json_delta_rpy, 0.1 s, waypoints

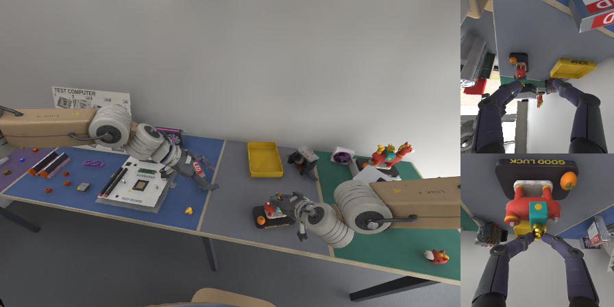R 441 -91 133, 66 26 -71, -31 95 5, 10, tips 0 -12 146, 0 15 147. L 436 135 199, 26 -60 -76, 92 40 0, 54, tips 0 35 146, 0 -35 147. Base. Camera 99 16 659, 69 13 -71, 18 -98 0

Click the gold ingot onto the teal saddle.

{"right": {"position": {"x": -1.0, "y": -0.8, "z": 2.7}, "rotation": {"roll": -0.2, "pitch": 0.0, "yaw": -0.3}, "grip": 0.14, "thumb": {"thumb_x": 0.0, "thumb_y": -5.0, "thumb_z": 0.0}, "index": {"index_x": 0.0, "index_y": 5.0, "index_z": 0.0}}, "left": {"position": {"x": -12.5, "y": 17.1, "z": -10.5}, "rotation": {"roll": 1.3, "pitch": 1.2, "yaw": 8.5}, "grip": 0.33, "thumb": {"thumb_x": 0.0, "thumb_y": -3.2, "thumb_z": -0.1}, "index": {"index_x": 0.0, "index_y": 6.0, "index_z": -1.0}}}
